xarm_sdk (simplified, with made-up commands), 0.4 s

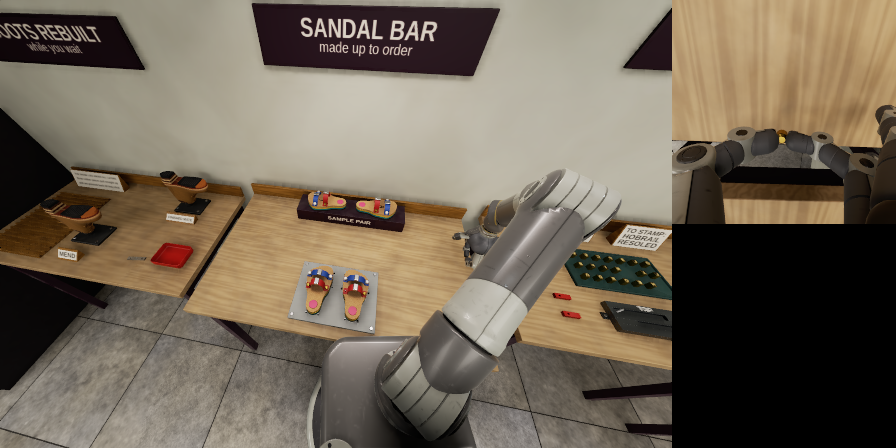R 522 -410 882, 1 -1 -100, 98 -19 1, 6, tips 0 -17 159, 30 106 171, 0 12 161, -30 106 170. Base. Camera 18 154 1702, 65 -1 -76, -1 -100 0
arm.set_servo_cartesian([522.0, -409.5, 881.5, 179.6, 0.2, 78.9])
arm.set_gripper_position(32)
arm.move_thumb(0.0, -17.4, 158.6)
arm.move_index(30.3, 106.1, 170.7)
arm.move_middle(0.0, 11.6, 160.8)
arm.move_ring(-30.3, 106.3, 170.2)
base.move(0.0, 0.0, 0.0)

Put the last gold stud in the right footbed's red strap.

arm.set_servo_cartesian([500.1, -322.9, 926.9, 179.9, 0.2, 79.0])
arm.set_gripper_position(0)
arm.move_thumb(0.0, -13.5, 156.6)
arm.move_index(30.3, 106.0, 170.7)
arm.move_middle(0.0, 5.7, 157.8)
arm.move_ring(-30.3, 105.6, 170.8)
base.move(0.1, 0.0, 0.0)
